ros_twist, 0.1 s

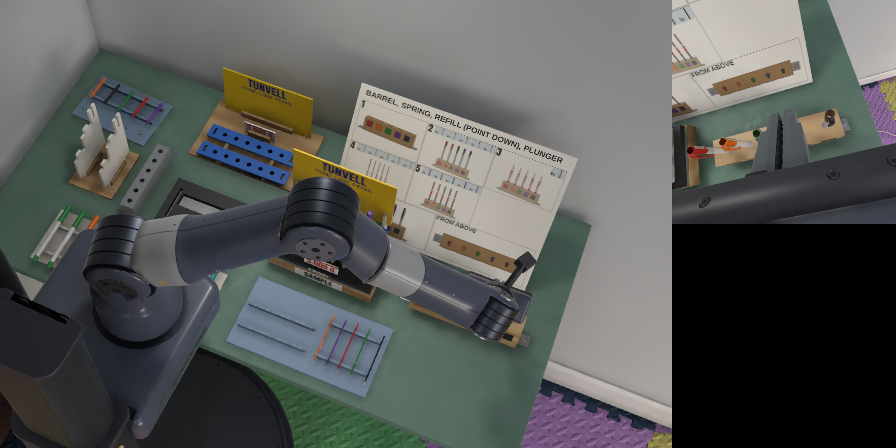R 354 -550 177, 64 1 -77, 2 -100 0, 3. Base. Camera -488 -543 1689, 48 17 -86, 41 -91 4

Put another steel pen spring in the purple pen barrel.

twist: {linear: {x: 0.020, y: -0.011, z: -0.030}, angular: {x: 0.00, y: 0.00, z: 0.00}}
gripper: {position: 0.000}
cmd_vel: {linear: {x: 0.000, y: 0.000}, angular: {z: 0.00}}
